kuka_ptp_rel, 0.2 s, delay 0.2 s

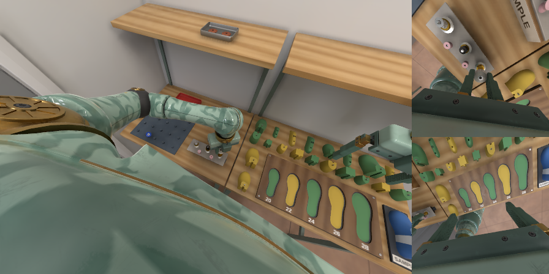R joints 98 55 -93 117 127 -108 96, 405 -242 292, 0 0 -100, 0 -100 0, 110. L joints 50 34 -77 114 90 -113 158, 343 117 93, 0 0 -100, 72 -69 0, 26. Torso joints 434. Base. Head 32 59. Camera 94 36 630, 43 27 -86, 54 -84 0

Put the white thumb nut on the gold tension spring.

L: PTP_REL {A1 -0.36, A2 -0.11, A3 -0.04, A4 -0.40, A5 -0.62, A6 0.43, A7 -0.44}
L: GRIP(16.4)
